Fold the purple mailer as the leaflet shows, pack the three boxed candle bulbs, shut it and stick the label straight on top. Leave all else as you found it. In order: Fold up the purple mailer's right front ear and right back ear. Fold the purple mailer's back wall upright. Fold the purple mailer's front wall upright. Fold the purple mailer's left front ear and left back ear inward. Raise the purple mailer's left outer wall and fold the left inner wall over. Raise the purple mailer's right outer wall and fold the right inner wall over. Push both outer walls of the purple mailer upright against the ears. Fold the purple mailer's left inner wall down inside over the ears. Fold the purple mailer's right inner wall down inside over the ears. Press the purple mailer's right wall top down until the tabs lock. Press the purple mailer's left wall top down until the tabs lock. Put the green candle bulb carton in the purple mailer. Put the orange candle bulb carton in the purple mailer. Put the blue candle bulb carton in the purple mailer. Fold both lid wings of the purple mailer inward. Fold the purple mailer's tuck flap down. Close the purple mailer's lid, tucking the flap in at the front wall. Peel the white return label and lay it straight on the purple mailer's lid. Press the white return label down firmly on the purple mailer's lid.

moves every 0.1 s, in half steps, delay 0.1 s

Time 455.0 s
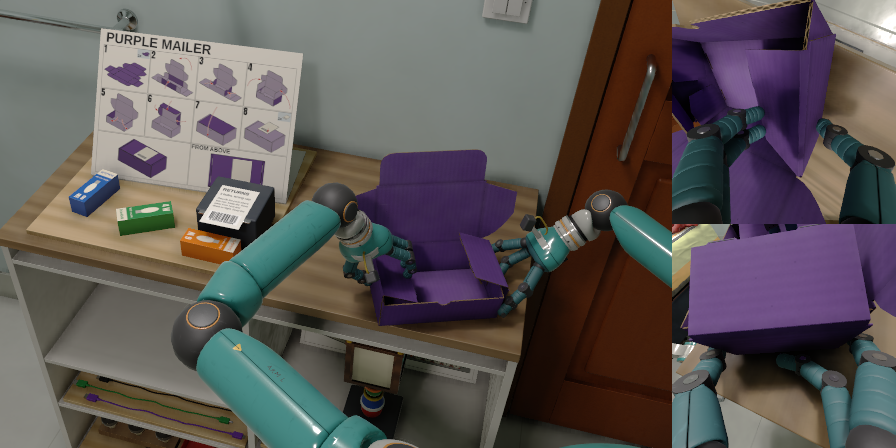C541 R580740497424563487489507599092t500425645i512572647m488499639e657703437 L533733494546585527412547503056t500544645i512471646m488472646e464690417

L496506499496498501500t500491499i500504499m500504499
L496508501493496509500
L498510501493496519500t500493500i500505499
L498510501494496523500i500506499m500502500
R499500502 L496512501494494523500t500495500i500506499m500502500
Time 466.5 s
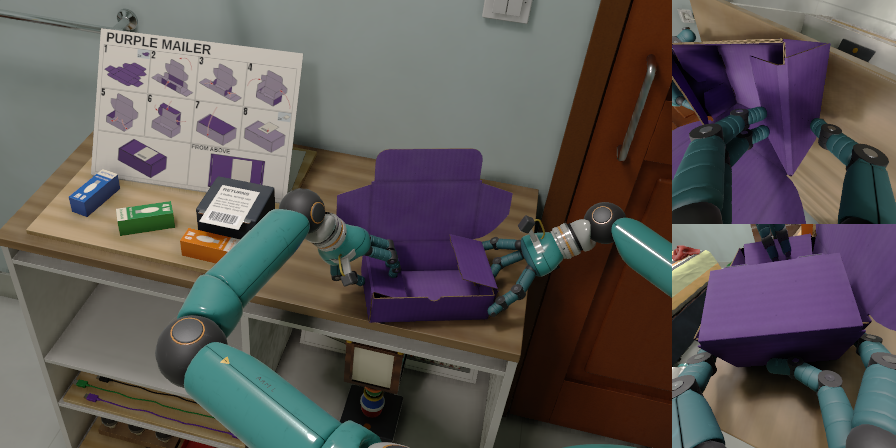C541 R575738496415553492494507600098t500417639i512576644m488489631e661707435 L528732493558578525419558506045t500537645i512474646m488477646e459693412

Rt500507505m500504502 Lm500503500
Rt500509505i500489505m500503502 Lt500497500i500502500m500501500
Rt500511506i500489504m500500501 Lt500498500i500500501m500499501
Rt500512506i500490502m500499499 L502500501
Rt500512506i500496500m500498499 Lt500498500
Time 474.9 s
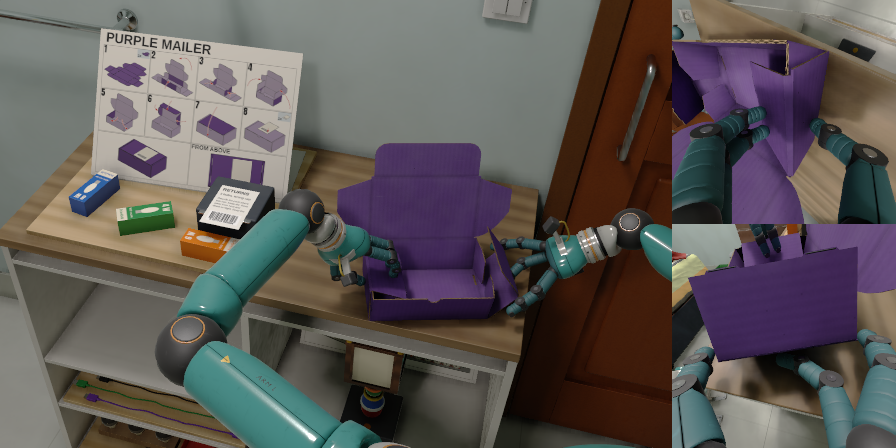C541 R585737496415553500504507600108t500415639i512584641m488497640e673706431 L528732493558578525419558507046t500538646i512473647m488476646e459692412

Rm500496494
Rm500496494
hold
hold
R487504503500498500500m500499499
R474508503502496499500t500500501
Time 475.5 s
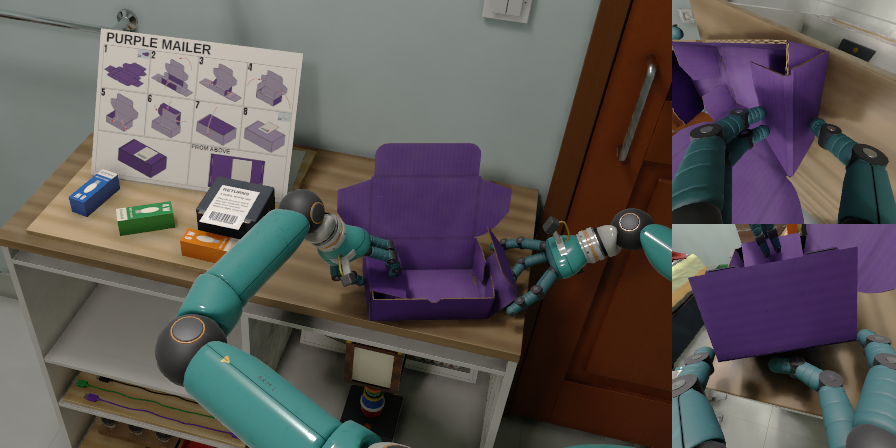C541 R585737496415553500504507600105t500415639i512584641m488491632e673706431 L528732493558578525419558507046t500538646i512473647m488476646e459692412

R468510502502496499500
R473510501
R473508499
R475504499
R479498502
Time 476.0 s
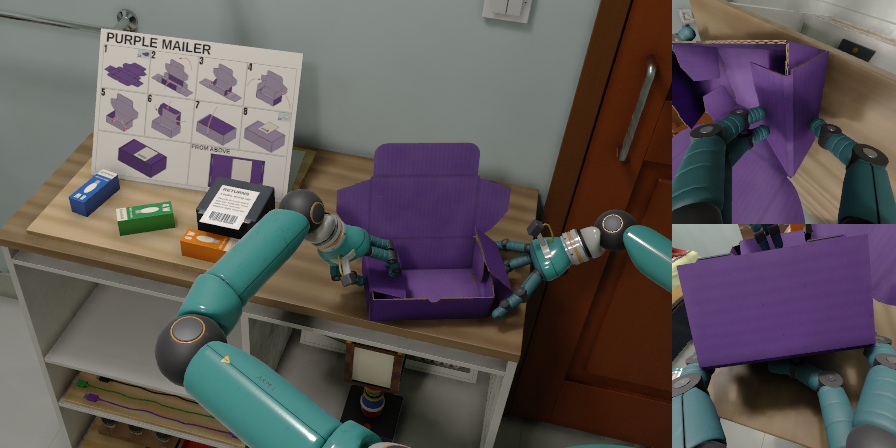C541 R578739496415553499502506600105t500415640i512585641m488490631e667708433 L527732493557578525419558507046t500538646i512473647m488476646e459692412

R484496504m500501500
R490496508m500502501
R493496511m500503502
Rm500504503
hold
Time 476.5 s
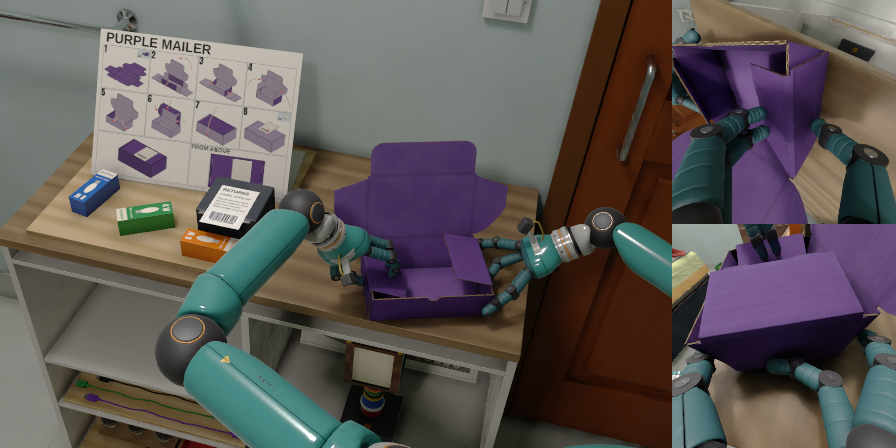C541 R574738497415553499502505600105t500415640i512584641m488490630e663707435 L527732493557578525419558507046t500538646i512473647m488476646e459692412

Rm500504504
Rm500504504
Rm500503504
Ri500499501m500502504
Ri500485506m500501503
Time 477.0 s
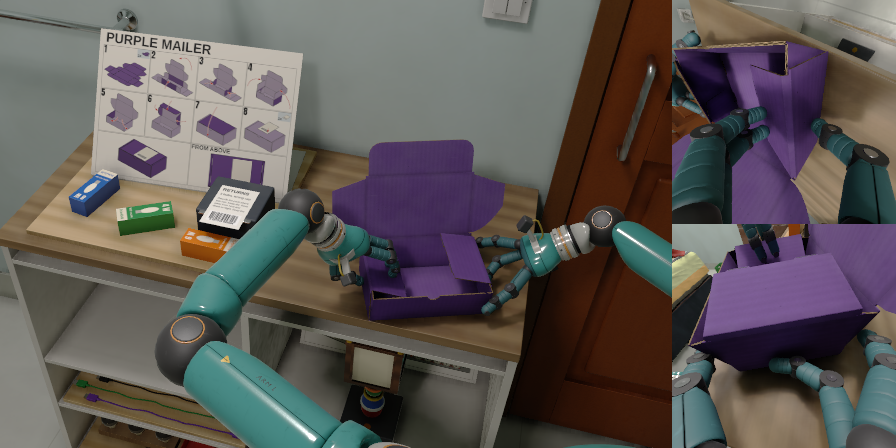C541 R574738498415553499502505600105t500415640i512584641m488492632e663707435 L527732493557578526419558506047t500539646i512473647m488476646e459692412

Ri500486505m500499501
Rm500499500
Ri500486504m500499498
Ri500482505m500500496
Ri500478506m500501496
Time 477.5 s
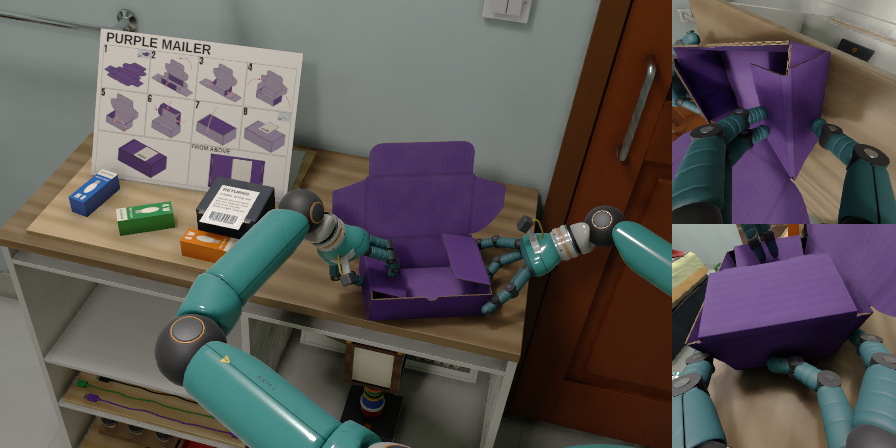C541 R574738498415553499502505600101t500414639i512576644m488490632e663707435 L527732493557578525419558506047t500539646i512474647m488476646e459692412

Ri500477505
Ri500478504m500502500
Rt500502501m500501502
hold
hold
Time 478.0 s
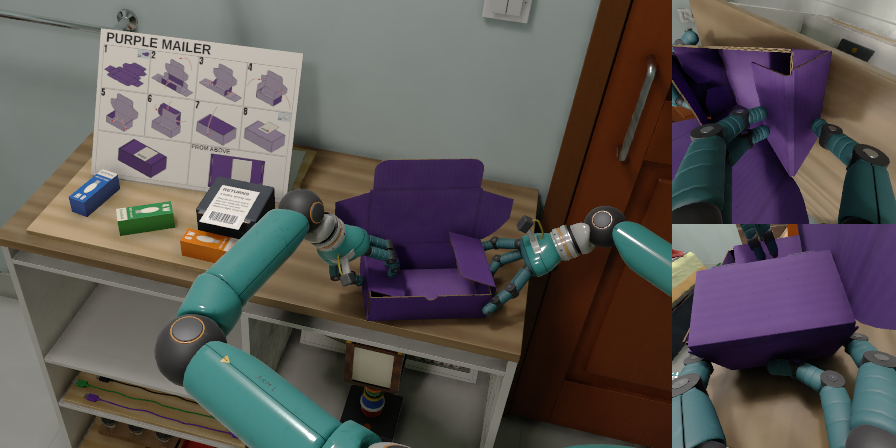C541 R574738498415553499503505600097t500412638i512562648m488491629e663707435 L527732493557578525419558506047t500539646i512474646m488476646e459692412

hold
R494500498
R492500498 L506502500
R490500497
R490500497 L508502500
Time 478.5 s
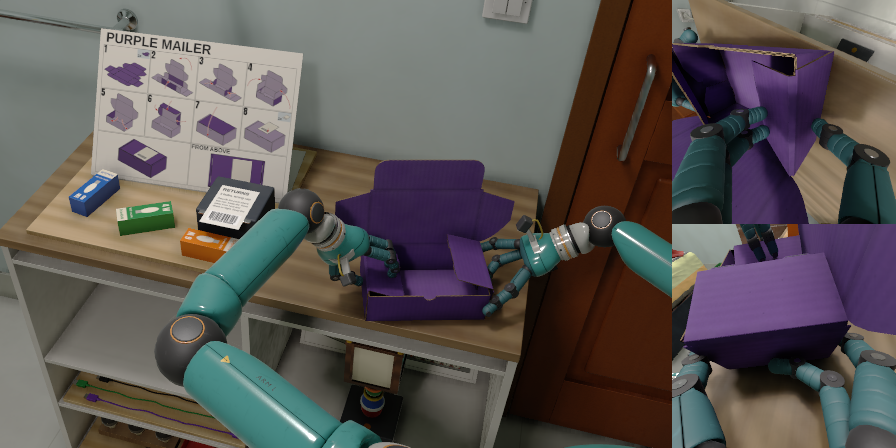C541 R574738498415553499502505600097t500410637i512558649m488491630e663707435 L527732493557578526418558506047t500539646i512474646m488476646e459692412

hold
Ri500510496m500499502
Ri500509495
Ri500508495m500499504
R494500500 L506502500
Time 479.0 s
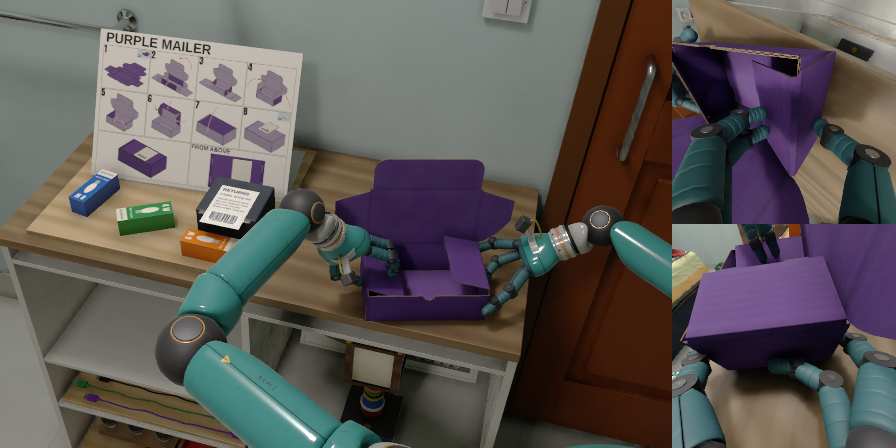C541 R573738498415553499502505600098t500411637i512562647m488490631e662707435 L527732493557578526418557506048t500540645i512474646m488476646e459692412

Ri500499501
Ri500495503m500503502
hold
hold
Ri500494502m500503500
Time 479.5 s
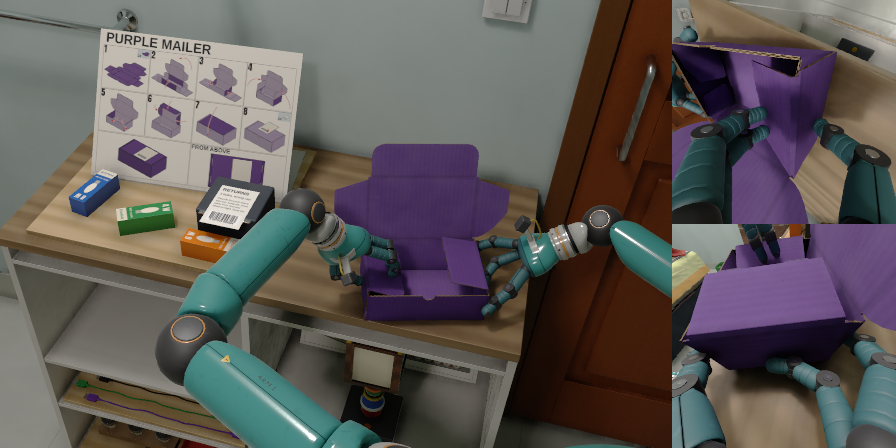C541 R573738498415553498501505600099t500411637i512566645m488488632e662707435 L527732493557578526418557506048t500541646i512474646m488476646e459692412

Ri500491502m500504499
Ri500488503m500505499
Ri500485503m500505500
Ri500483503m500504502
Ri500484502m500502503
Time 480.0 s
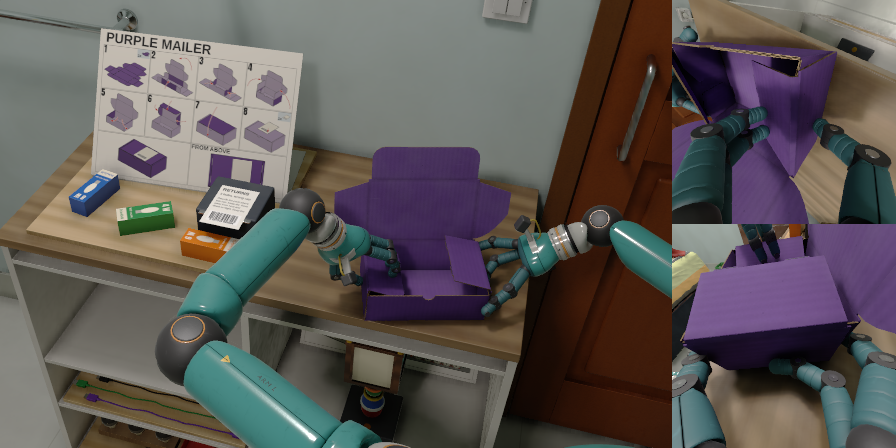C541 R573738498415553499502505600100t500410637i512563647m488492630e662707435 L527732493557578526418557506048t500541646i512474646m488476646e459692412

hold
hold
hold
hold
hold
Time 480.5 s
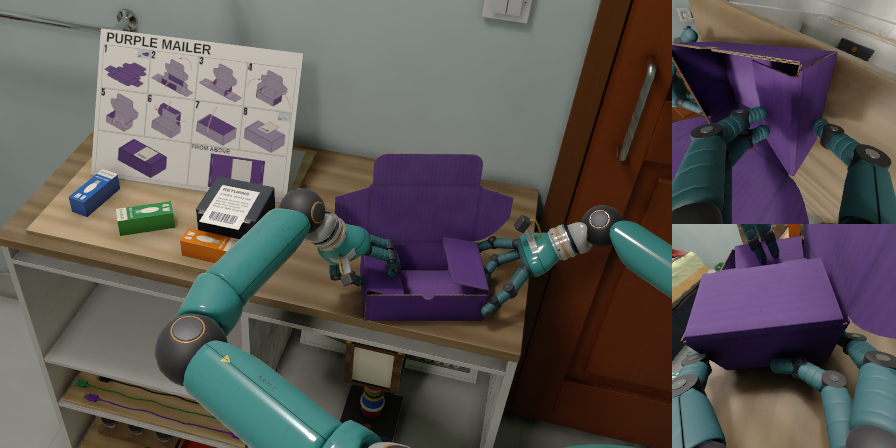C541 R573738498415553499502505600098t500410637i512558647m488493631e662707435 L527732493557578526418557506048t500541646i512474646m488476646e459692412

hold
hold
hold
hold
hold
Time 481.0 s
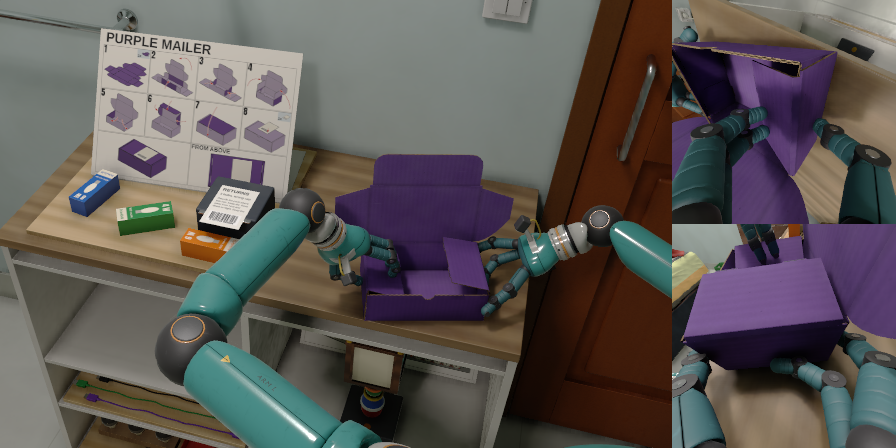C541 R573738498415553499502505600098t500410637i512558647m488493631e662707435 L527732493557578526418557506048t500541646i512474646m488476646e459692412

hold
hold
hold
R498500499 L504502499
R501500498 L502502499
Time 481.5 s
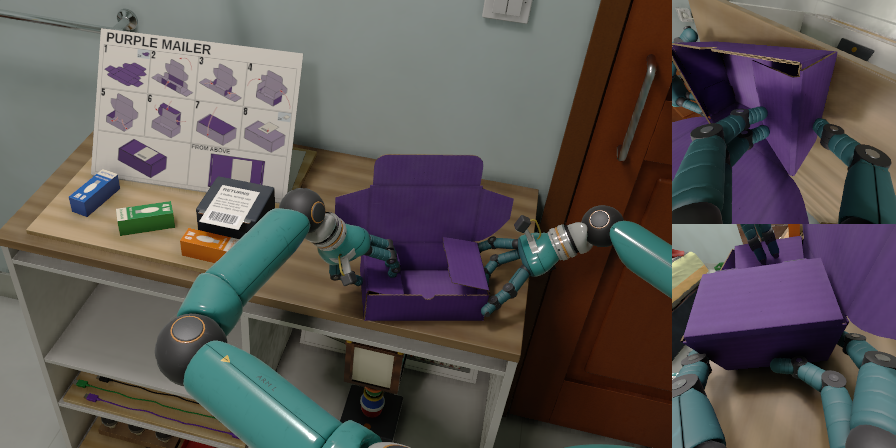C541 R573738498415553499502505600098t500410637i512558647m488493631e662707435 L527732493557578526418557506048t500541646i512474646m488476646e459692412

hold
L502502501
hold
hold
Ri500506500m500496499
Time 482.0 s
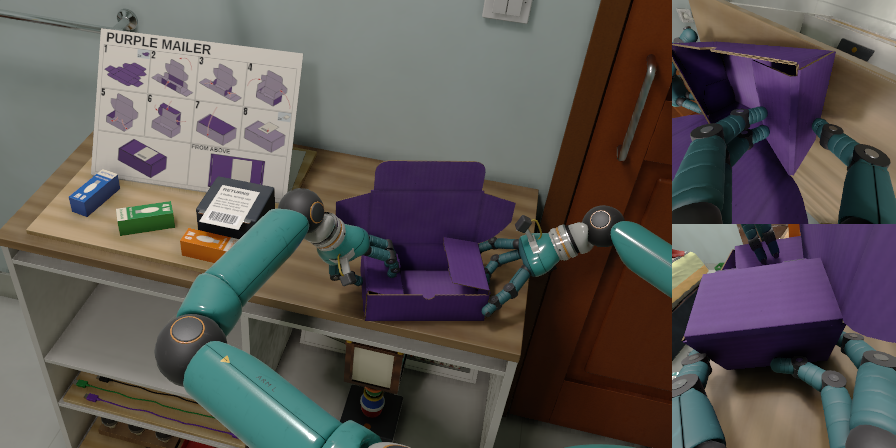C541 R574738498415553499502505600097t500411637i512556648m488493632e663707435 L527732493557578526418558506048t500540646i512474646m488476646e459692412

Ri500509500m500493499
Ri500509500m500491498
Ri500508499m500492498
Ri500502500m500498499
Ri500495501m500503501
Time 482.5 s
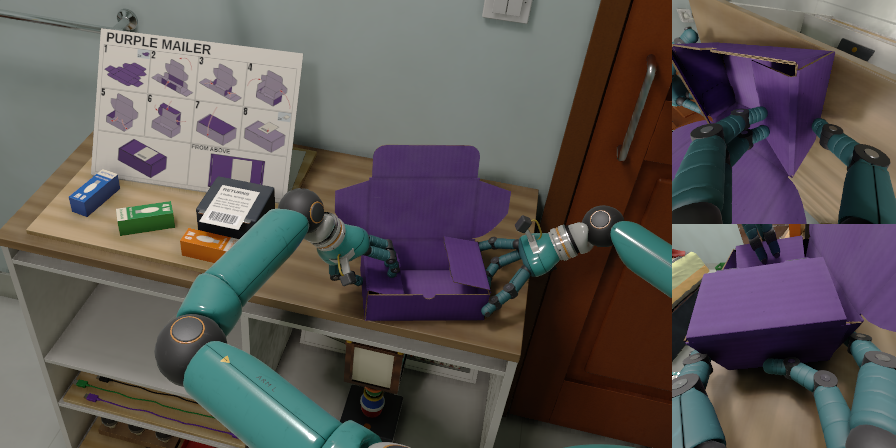C541 R573738498415553499502505600097t500412638i512568647m488485630e663707435 L527732493557578526419558507047t500540646i512474646m488476646e459692412

hold
hold
Ri500493501m500504501
Ri500490501m500506501
Ri500489501m500508501
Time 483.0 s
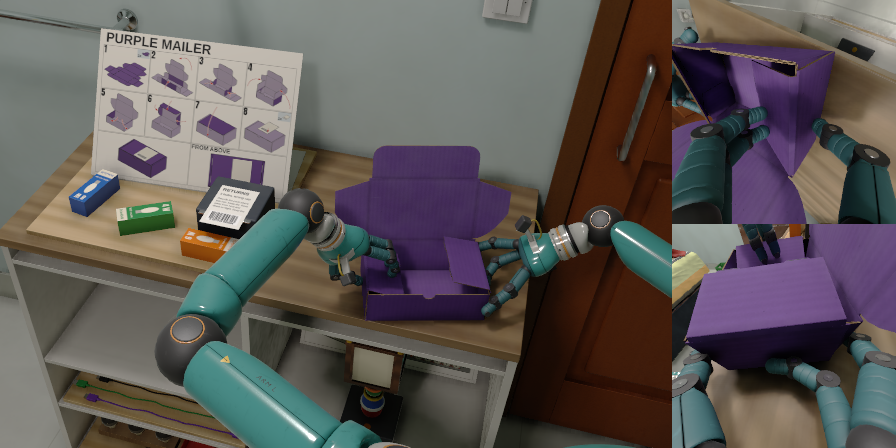C541 R573738498415553498502505600098t500412638i512565647m488489631e663707435 L527732493557578526419558507047t500540646i512474646m488476646e459692412

Ri500487501m500508501
Ri500487501m500505501
Ri500488501m500501501
hold
hold
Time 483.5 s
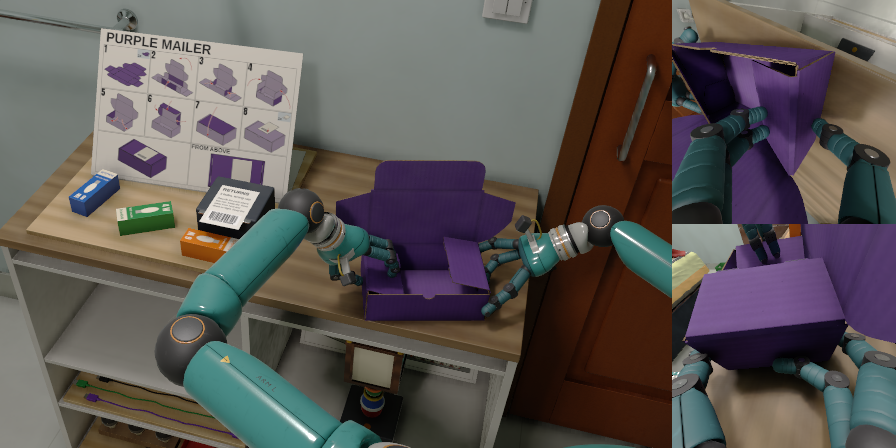C541 R573738498415553499502505600097t500411637i512557648m488495631e663707435 L527732493557578526419558507047t500540646i512474646m488476646e459692412

L502506501497506512500t500494500i500502500m500502500
L502510501493508525500t500492499i500504499m500504499
L503510503493504531500
L503510503493498531500t500494499i500504499m500503499
L501510502495494534500t500495500i500503500m500503500
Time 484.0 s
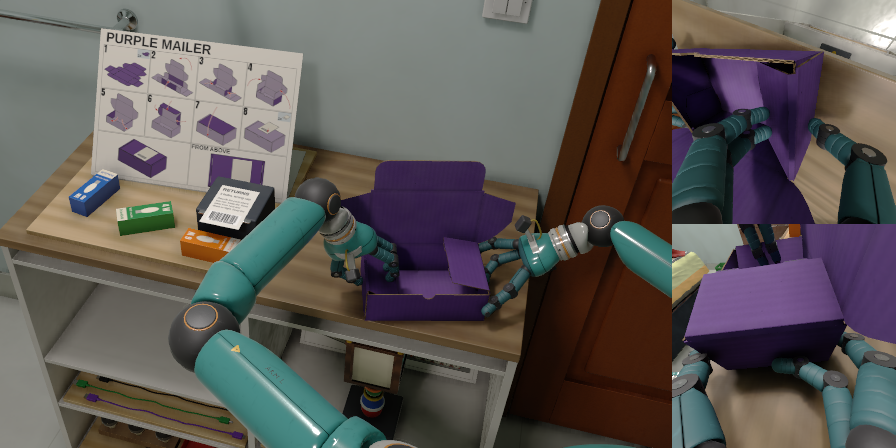C541 R573738498415553499502505600097t500411637i512556648m488495631e663707435 L527734493543588521410543507039t500534645i512477646m488480645e463690416

L499512502495494534500t500496500i500503500
L499510502493494531500t500496500i500504500m500503500
L497510503495494528500t500495499i500505499m500504499
Ri500507500m500493499 L497508503496496524500t500494499i500505499m500505499
L499508502497496520500t500493499i500505499m500505499
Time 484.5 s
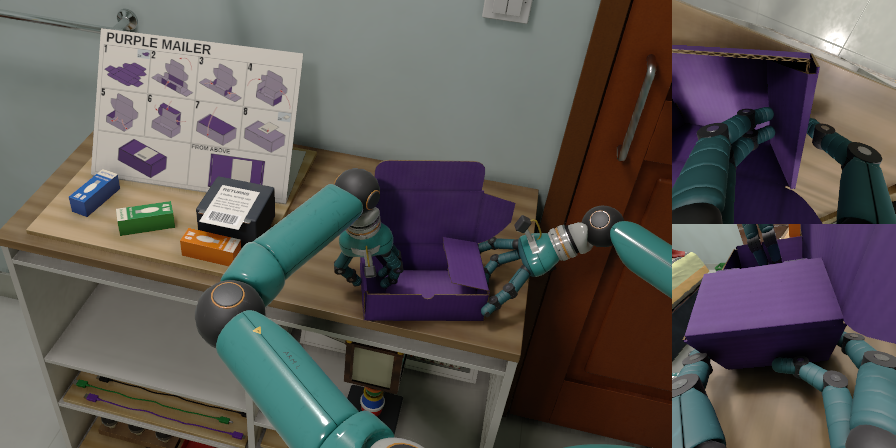C541 R573738498415553499502505600097t500411637i512556648m488495632e663707435 L526737494516597518401517501029t500529645i512481645m488483645e471687423

Ri500507500m500493499 L500504500497498512500t500494499i500505499m500505499
Ri500505500m500496499 Lt500493498i500505499m500505499
Ri500500501m500501500 Lt500492498i500506499m500506499
Ri500494502 Lt500492498i500506499m500506499
Ri500488502m500505501 L502500501t500491498i500505499m500506499
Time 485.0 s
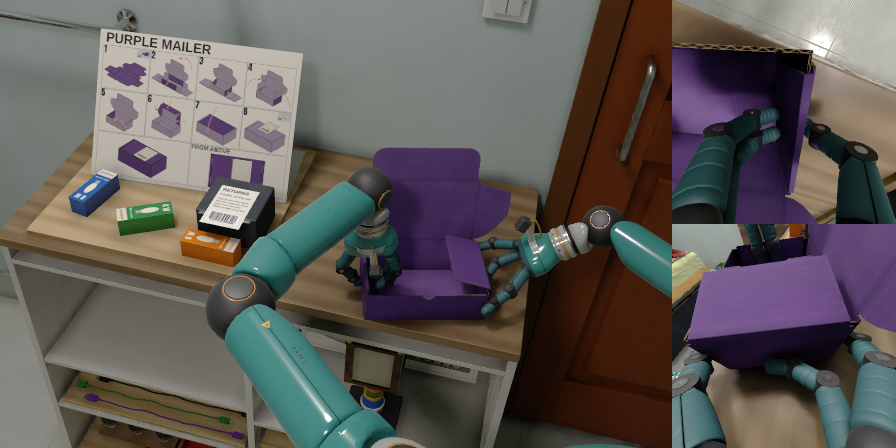C541 R573738498415553498502505600098t500412638i512567647m488488631e663707435 L525738494509598516400509499018t500524644i512488644m488489644e474686426

Rm500507502 Lt500490498i500505499m500505499
Ri500489501m500508502 Lt500492498
Ri500490501 Lt500495499i500501500m500502500
Ri500490500m500503502 Lt500498500i500499501m500499501
Ri500489500m500499502 Lt500500501i500497502m500498502
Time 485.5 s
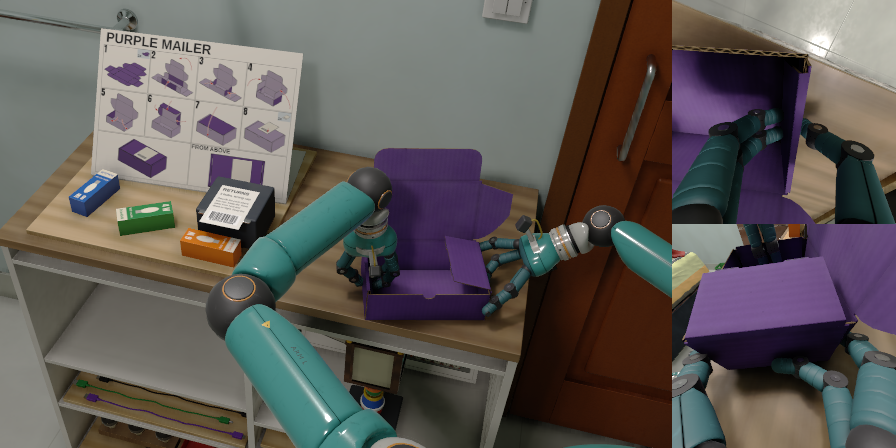C541 R574738498415553499502506600100t500411637i512562648m488495631e663707435 L525738494509598516400509499012t500521644i512492644m488493644e474686426

Lt500501500m500497501
Lt500501500i500497501m500498501
Ri500503501m500495499
Ri500502502m500493498 Li500498500m500499500
Ri500500502m500491497 Lt500500501
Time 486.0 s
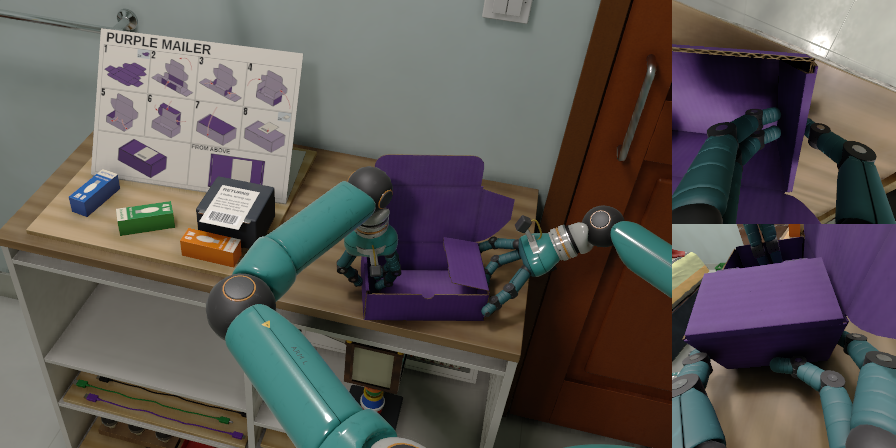C541 R573738498415553499502506600097t500411637i512560647m488491632e663707435 L526737494509598516400510499019t500525645i512488646m488489646e474686426

Ri500499503m500495498 Lm500499500
Ri500496502m500501500
Ri500493502m500504501 Li500499501
Lt500499499
Ri500502499
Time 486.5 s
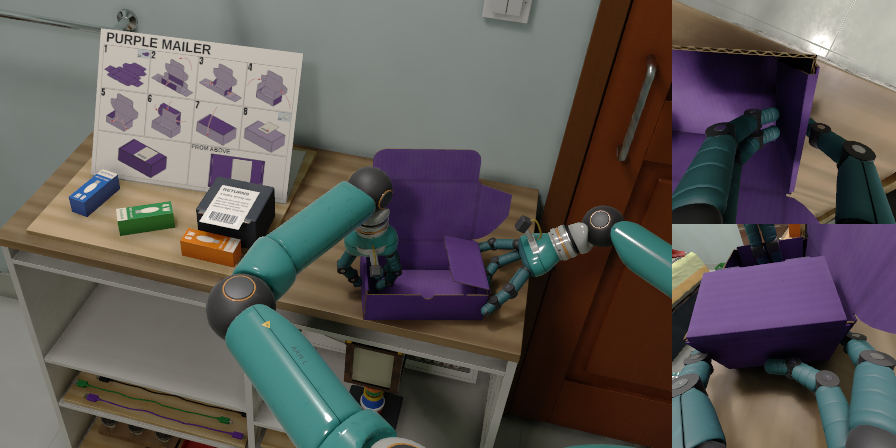C541 R573738498415553499502505600096t500412638i512563649m488488630e663707435 L526737494509598516400510499022t500526646i512487646m488488646e474686426

Ri500502499m500502501
hold
Ri500502499
Ri500502499
hold
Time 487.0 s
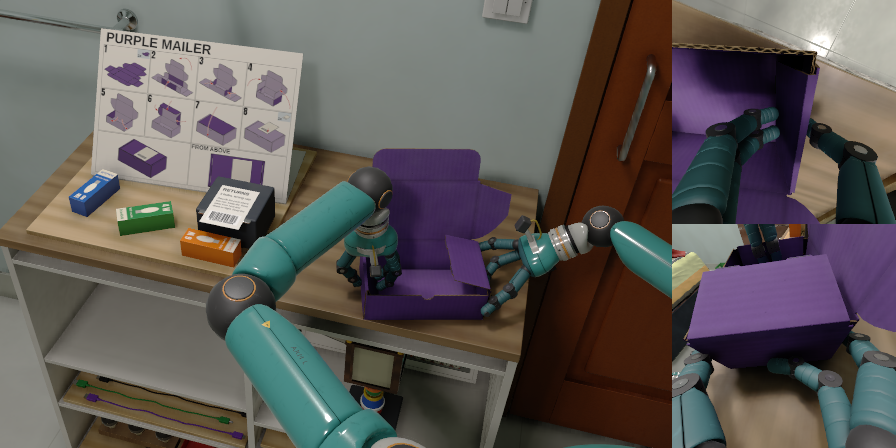C541 R573738498415553499502505600098t500412638i512566648m488490631e663707435 L526738494509598516400510499022t500527645i512486647m488488646e474686426

hold
Ri500496501
Ri500496501
Ri500496501
Ri500495501
Ri500494501
Ri500492502
Ri500491502
Ri500491502
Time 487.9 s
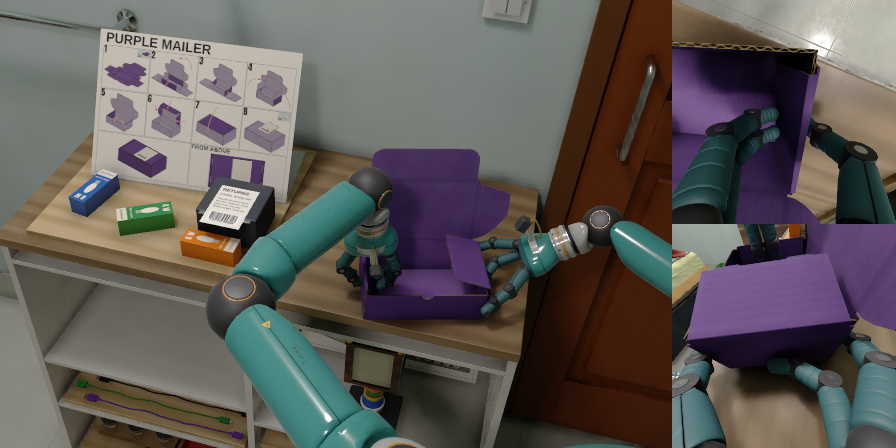C541 R573738498415553499502505600098t500413638i512565647m488490631e663707435 L526737494509598516400510499023t500527645i512486647m488488646e474686426

Ri500491502
hold
Ri500493501
hold
hold
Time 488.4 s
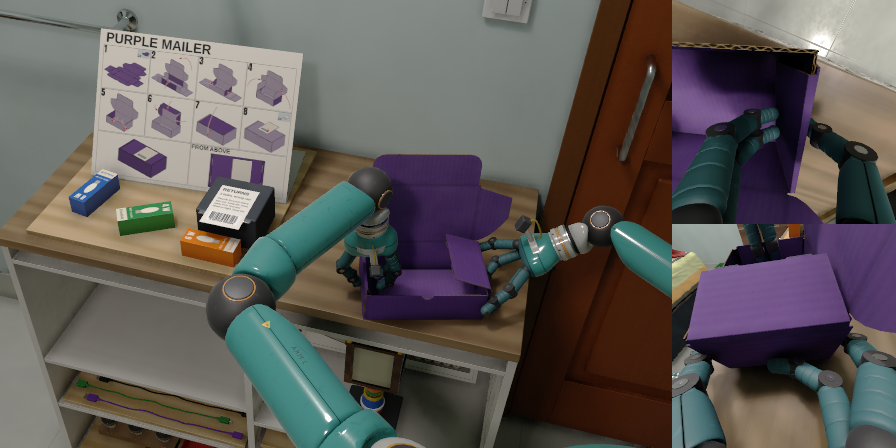C541 R573738498415553499502505600096t500412638i512562648m488490631e663707435 L526737494509598516400510499023t500527645i512486647m488488646e474686426

Ri500503498
hold
Ri500503498
Ri500502498
Ri500500499
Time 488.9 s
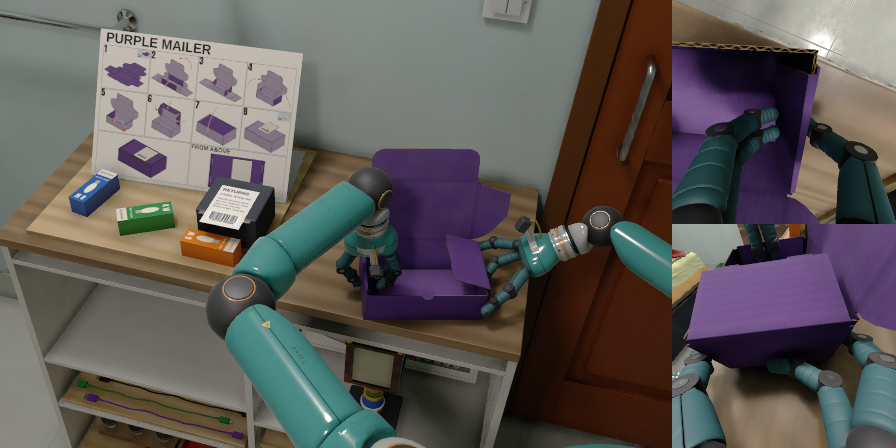C541 R573738498415553499502506600098t500412638i512566646m488490631e663707435 L526737494509598516400510499023t500527645i512486647m488488646e474686426

Ri500497500m500501500
Ri500492502
Ri500491502
Ri500491502
Ri500491502
Ri500491502m500499500
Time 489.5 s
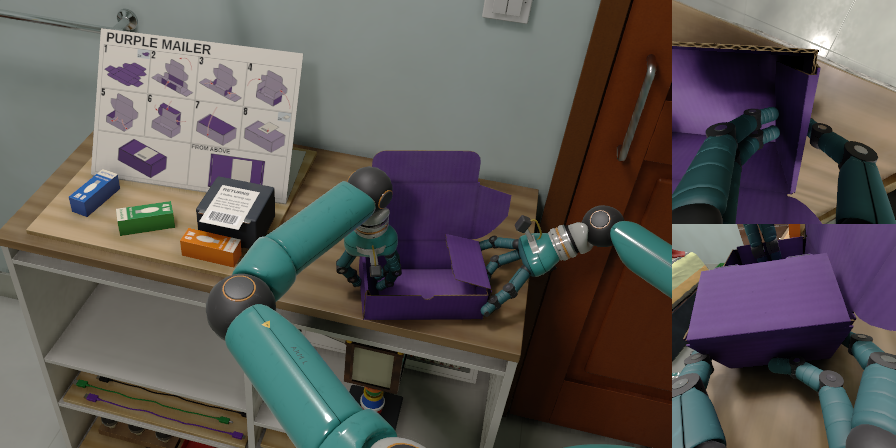C541 R573738498415553499502505600097t500412638i512563646m488491631e663707435 L526737494509598516400510499023t500527645i512486647m488488646e474686426

Ri500491502
hold
hold
hold
hold
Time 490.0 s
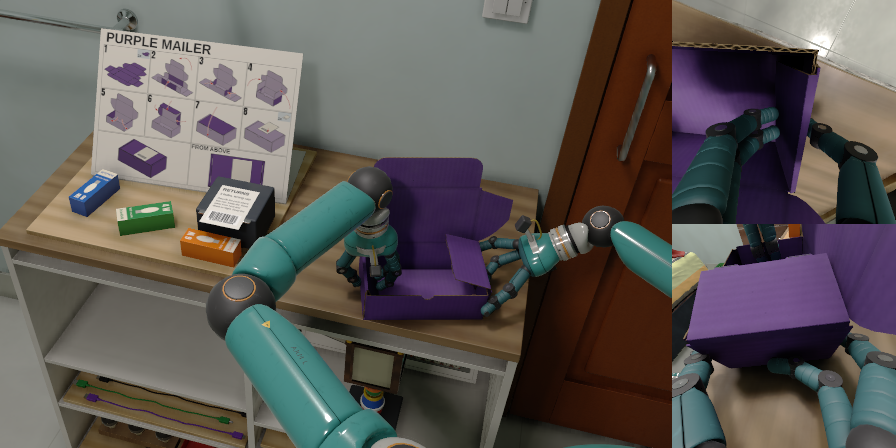C541 R573738498415553499502505600096t500412638i512560647m488490631e663707435 L526737494509598516400510499023t500527645i512486647m488488646e474686426

R496500501 L502502501
R492500500 L504502499
hold
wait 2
Ri500502500m500501501
Ri500502499m500502501
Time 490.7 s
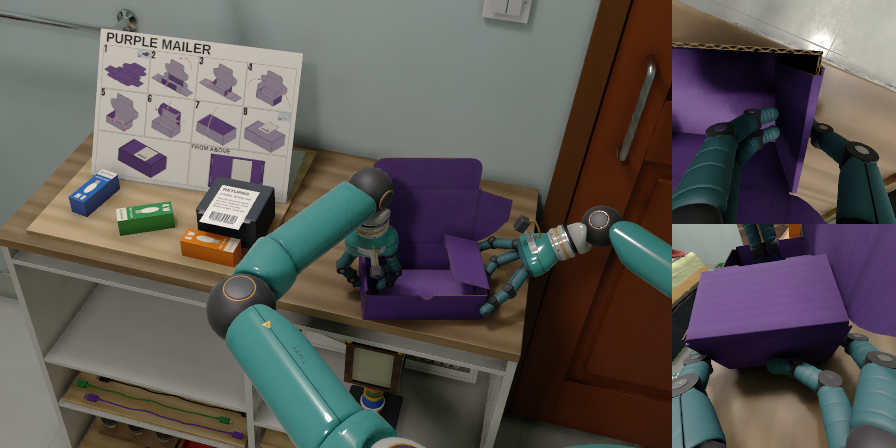C541 R573738498415553499502505600096t500412638i512560647m488490631e662707435 L526738494509598516400509499024t500528646i512486647m488488646e474687426

Ri500503499m500503501
Ri500500499
Ri500497500m500503502
Ri500493501
Ri500492502m500499501
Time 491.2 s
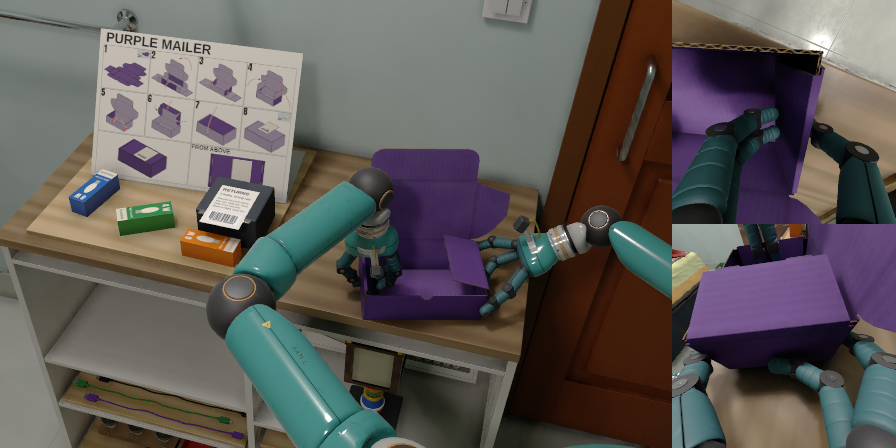C541 R573738498415553498502506600098t500412638i512564645m488491631e662707435 L526738494509598516400509499024t500528646i512486647m488488646e474687426

Ri500489502
Ri500490502m500498501
Ri500492501
Rt500504502i500494501m500500501
Rm500502501
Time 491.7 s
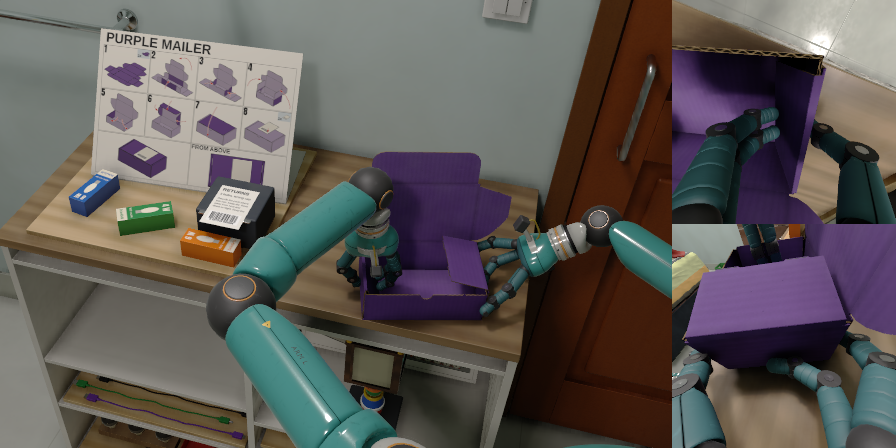C541 R573738498415553499502506600096t500412638i512561646m488489632e662707435 L526738494509598516400509499024t500528646i512486647m488488646e474686426

Rm500503501
hold
hold
hold
L496504501498500506500t500489498i500505498m500504499
L492506500497500512500t500478493i500513494m500512495
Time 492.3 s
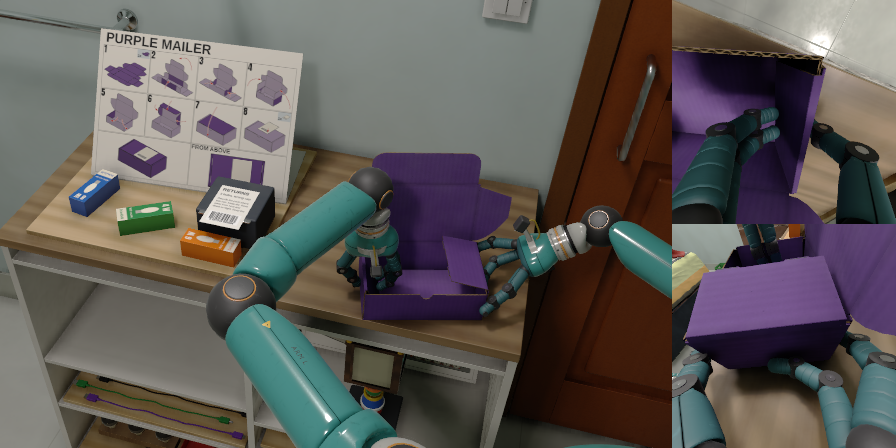C541 R573738498415553499502506600096t500412638i512561646m488490631e662707435 L526738494509598516400509499024t500528646i512486647m488488646e474686426

L492508500497498512500t500469487i500520490m500520490e509492505
L496508501497498510500t500471486i500519490m500520489
L502504501500500508500t500476488i500514493m500516492
L502504501500500508500t500478489i500513494m500515493
L500504500
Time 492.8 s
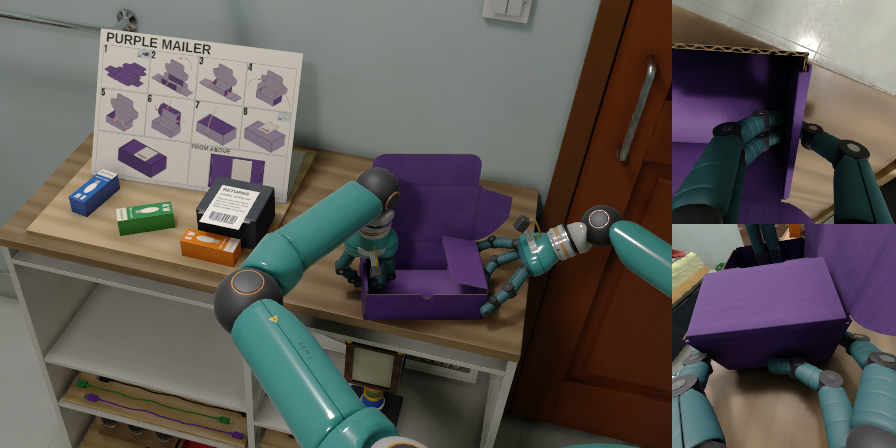C541 R573738498415553499502505600096t500412638i512561646m488490631e662707435 L523739494500599514400500498001t500515642i512497641m488497642e477685427

L498504499i500513494
hold
L498504499
hold
Rm500499500
hold
Li500514493m500515493
hold
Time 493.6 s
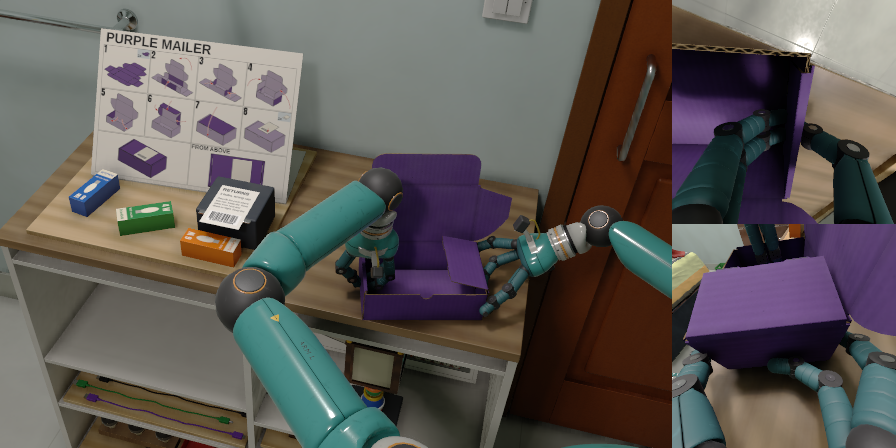C541 R573738498415553499502505600096t500412638i512561646m488490631e662707435 L523739494498599514400498498000t500515642i512498642m488497643e477685428

Rm500501500
L496504499502500501500t500483493i500511495m500511495
Rm500502500 L485500502513504491500t500494498i500504499m500504499
Rm500501500 L476496504522510481500t500501500i500499500m500499500
L478494506527512476500t500502500i500498500m500498500
Rm500499500 L488492507529512477500t500503499i500497499m500497499
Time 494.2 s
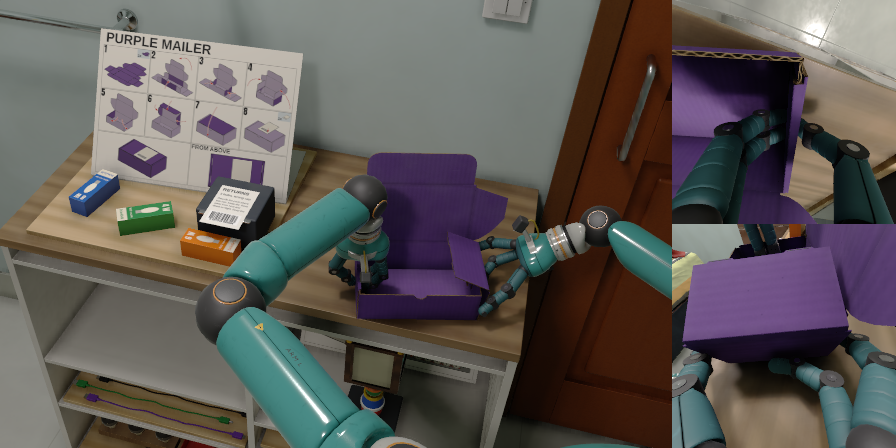C541 R572738498415553499502505600095t500413638i512560646m488491631e662707435 L520738495507597525400507503004t500517643i512496643m488496644e471686423

L494490507529512477500t500504500i500496500m500496500
L496490507527512476500t500509501i500485502m500484501
Ri500495500 L496490507528512474500t500510502i500481503m500485502
L498490508530512475500t500510502i500480503m500487502
L497492510529512477500t500507502i500484503m500493502
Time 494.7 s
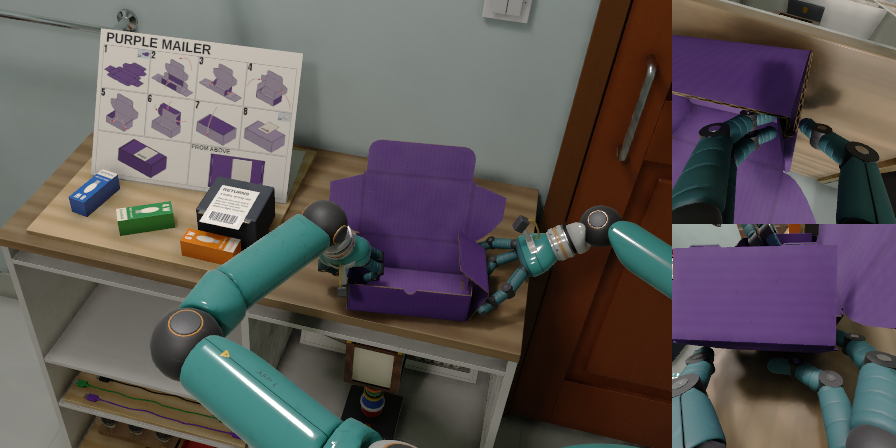C541 R572738498415553499502506600090t500415639i512555647m488490631e662707435 L520736497531583547405526518028t500527644i512481645m488482645e458687411

L497492510527512476500t500498501i500494502
L497492510528512474500m500498501
L498492508527512476500t500494500i500501500
L500496506518508486500t500498499i500503499m500502500e490502485
Re501496502 Lt500496498i500506498m500504499
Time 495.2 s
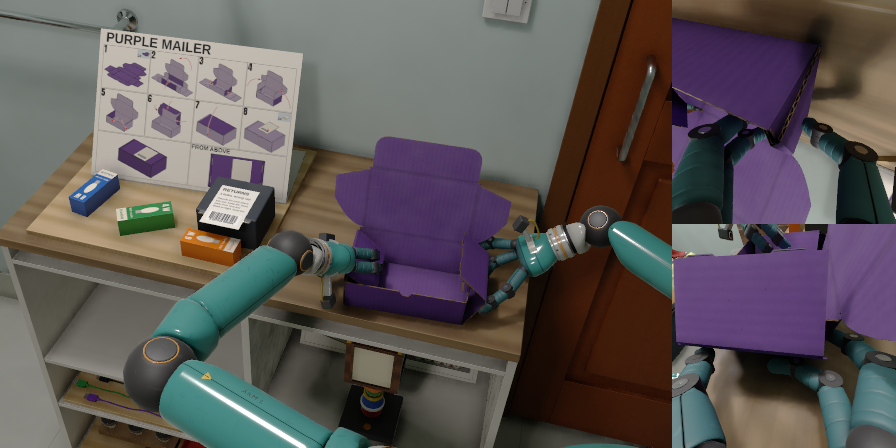C541 R572738498415553499502505600089t500415639i512554647m488490631e662707435 L520733500552560560415538536037t500528646i512471647m488478647e452690401

L502498501t500498499i500504499
Lt500496499i500504499m500504499
Li500503500
hold
Lm500502500
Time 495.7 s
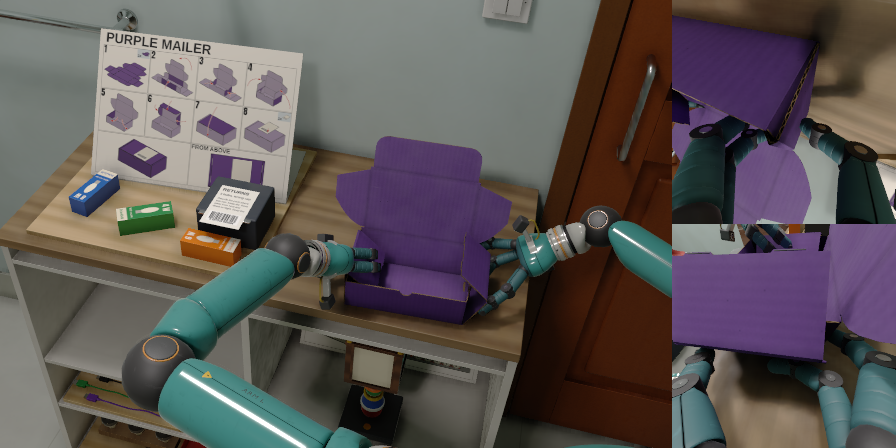C541 R572738498415553499502506600089t500415639i512554647m488490631e662707435 L520733500553559561415538537031t500526645i512474646m488482646e451689400

L500500500t500497500i500503500
hold
Lt500496499i500504499m500501500
Lt500496499m500502500
Lm500501500
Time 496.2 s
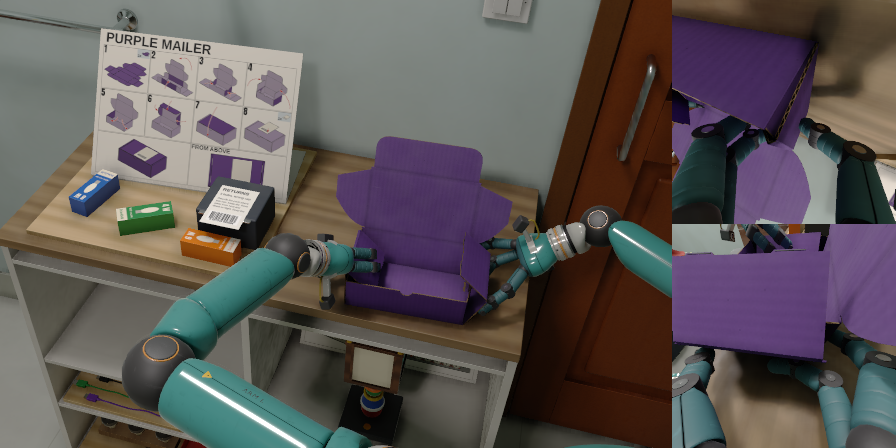C541 R572738498415553499502506600089t500415639i512554647m488490631e662707435 L520733500553559560415538537028t500525645i512475646m488484646e451689400

Lt500498500i500502500
hold
Ri500505500
Ri500503501
Ri500504500 Lt500499500m500499501
Ri500504500
Ri500505500
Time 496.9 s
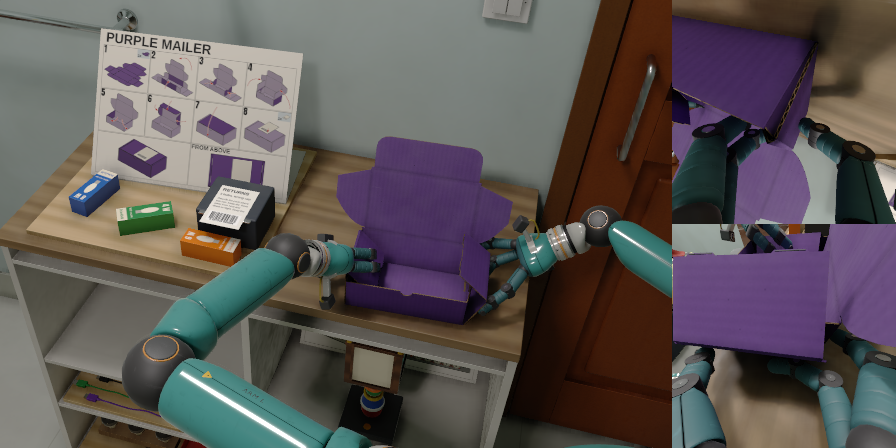C541 R572738498415553499502505600091t500415639i512558647m488490631e662707435 L520733500553559560415538537028t500525645i512475647m488484646e451689400

Lt500499500i500501500
Ri500504500
Ri500504500
Ri500504500 Lt500499500m500499500
Ri500504500
Ri500504500
Ri500504499
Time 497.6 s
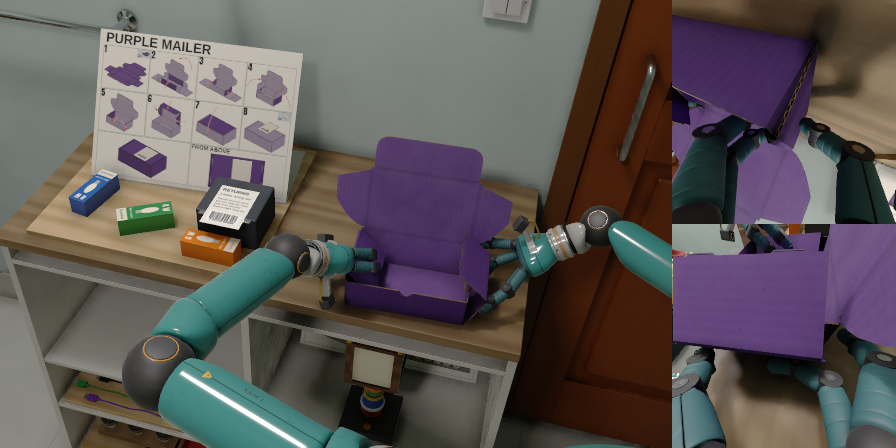C541 R572738498415553499502505600096t500415639i512568647m488490631e662707435 L520733500553559560415538537029t500525646i512475647m488483647e451689400

Ri500504499
Ri500504499
R514498495500502500500
R531496486500506500500i500503499
R533496478500516500500i500503499
R521496470500524500500
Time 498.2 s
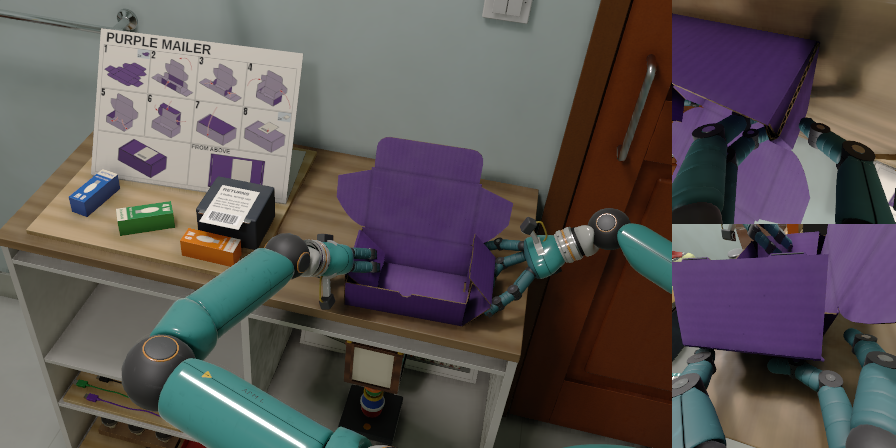C541 R576737496415553502506505600099t500415639i512573646m488490631e667707434 L520733500553559560415538537029t500525646i512475647m488483647e451689400

R505496468500526500500i500502500
R496498468500526500500i500502500
R496498478499518502500i500502500
R499498489499508502500i500503499
Ri500503499
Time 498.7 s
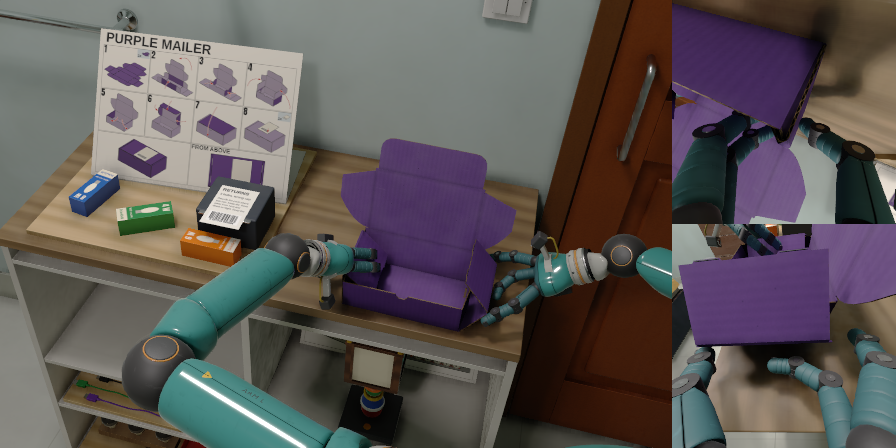C541 R577737489417553519526505597101t500416640i512577645m488490631e681703428 L520733500553559560415538537029t500525646i512475647m488483647e451689400

hold
hold
R505504495498502499500
R516508488498504499500
R510508480500508500500e522480487
R495506474500514500500e517466492
